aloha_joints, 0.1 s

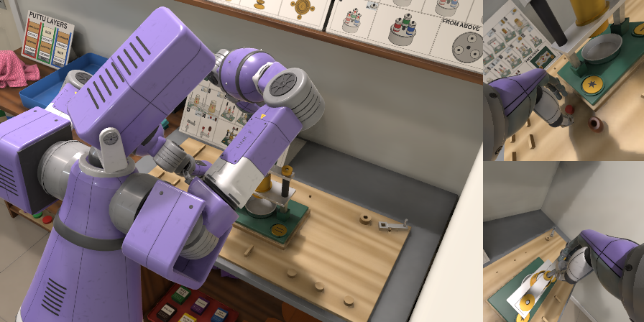R joints 142 17 -116 96 97 -103 143, 489 -104 303, 0 -1 -100, 28 -96 0, 20, tips 15 29 124, 24 63 126, 7 65 125, -11 43 56. L joints 104 36 -118 118 27 -59 92, 448 57 49, 0 -1 -100, -96 28 0, 45, tips 15 -17 124, 24 -76 125, 6 -77 125, -10 -40 66. Torso joints 473. Base. Camera -414 -585 1100, 65 39 -65, 52 -85 1
[1.819, 0.633, -2.063, 2.053, 0.472, -1.025, 1.603, 0.46, 0.015, -0.017, 0.124, 0.024, -0.076, 0.125, 0.006, -0.077, 0.125, -0.010, -0.040, 0.066, 2.476, 0.293, -2.020, 1.683, 1.689, -1.800, 2.498, 0.21, 0.015, 0.029, 0.124, 0.024, 0.063, 0.126, 0.007, 0.065, 0.125, -0.011, 0.043, 0.056, 0.473, 0.000, 0.000, 0.000]

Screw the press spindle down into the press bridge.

[1.819, 0.632, -2.063, 2.053, 0.472, -1.026, 1.603, 0.46, 0.016, -0.016, 0.124, 0.024, -0.075, 0.125, 0.006, -0.077, 0.126, -0.010, -0.040, 0.066, 2.479, 0.303, -2.019, 1.699, 1.680, -1.795, 2.488, 0.05, 0.015, 0.039, 0.122, 0.023, 0.058, 0.124, 0.007, 0.060, 0.124, -0.011, 0.043, 0.056, 0.473, 0.000, 0.000, 0.000]
